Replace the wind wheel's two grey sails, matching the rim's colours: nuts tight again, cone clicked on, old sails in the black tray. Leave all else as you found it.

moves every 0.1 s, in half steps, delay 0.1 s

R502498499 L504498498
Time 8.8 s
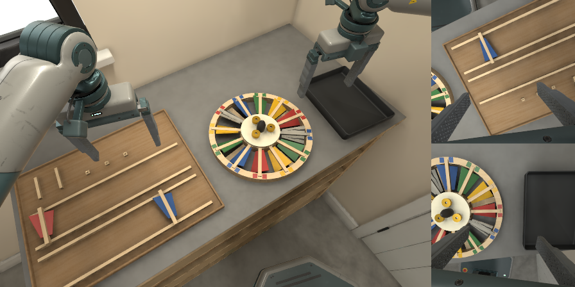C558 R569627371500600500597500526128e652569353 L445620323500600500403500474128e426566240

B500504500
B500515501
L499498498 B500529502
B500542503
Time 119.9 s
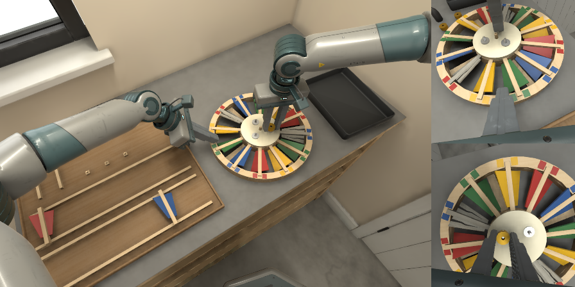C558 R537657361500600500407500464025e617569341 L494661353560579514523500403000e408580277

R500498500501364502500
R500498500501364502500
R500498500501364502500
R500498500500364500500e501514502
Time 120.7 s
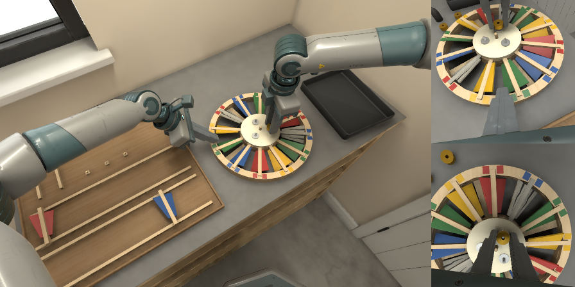C558 R537657361500600500535500406025e618573341 L494661353560579514523500403000e408580277

R499498498500364500500e496508502
R499498498500364500500
R499498498500364500500
R499498498500364500500
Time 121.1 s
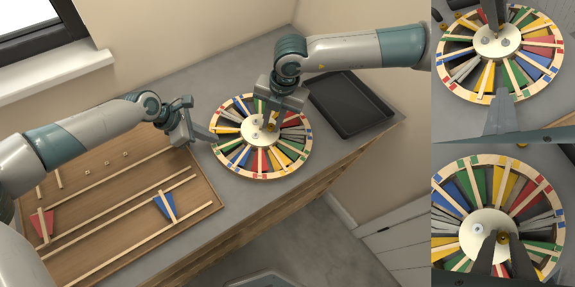C558 R537657361500600500596500472025e618575342 L494661353560579514523500403000e408580277

R499498498500364500500e496508502
R499498498500364500500
R500498500500364500500
R500498500500396500500
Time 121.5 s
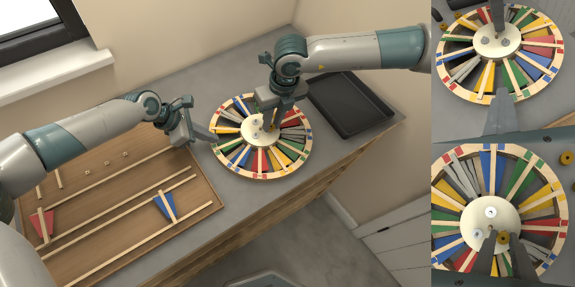C558 R537657361500600500590500543025e618576342 L494661353560579514523500403000e408580277

R500498500500442500500
hold
hold
hold
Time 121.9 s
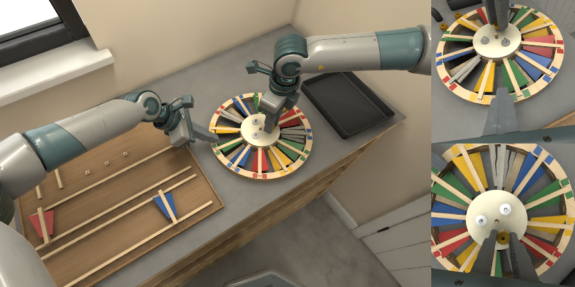C558 R537657361500600500562500579025e618577342 L494661353560579514523500403000e408580277

R500498500500500500510
R500498500500500500508
R501500497
R501496497
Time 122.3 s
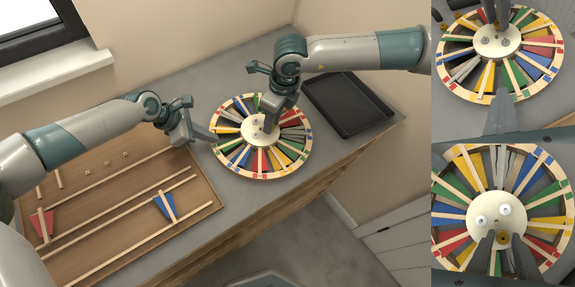C558 R536657361500600500561500579033e618577342 L494661353560579514523500403000e408580277

R501492497
R501488497501532502500
R501492497500578500500e497488499
R502496499500616500500e497488499
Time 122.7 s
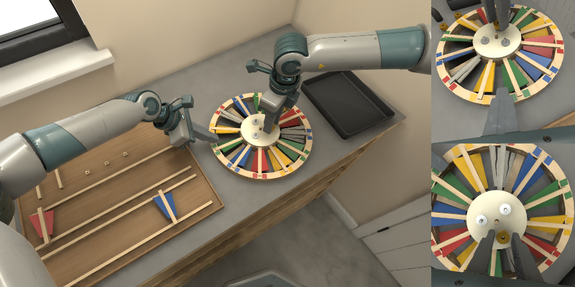C558 R536656361500600500565500576033e619577342 L494661353560579514523500403000e408580277

R500498500500632500500
R500498500500636500500
R499500498500636500500e496492500
R501500497500636500500
